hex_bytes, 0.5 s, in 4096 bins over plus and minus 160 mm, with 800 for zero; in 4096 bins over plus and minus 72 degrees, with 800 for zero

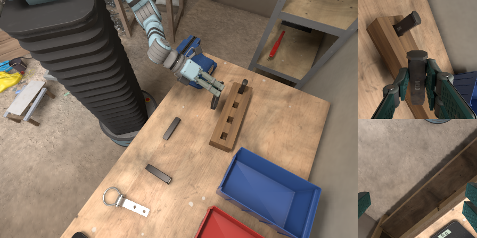R -566 416 110, 0 100 0, 97 0 24, 120. L 105 531 372, 80 54 -25, 31 -73 -61, 23. Camera 662, -4 90 43, 100 5 0

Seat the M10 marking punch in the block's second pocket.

80080080080080080000093F9549A16C08E6CD9FFF
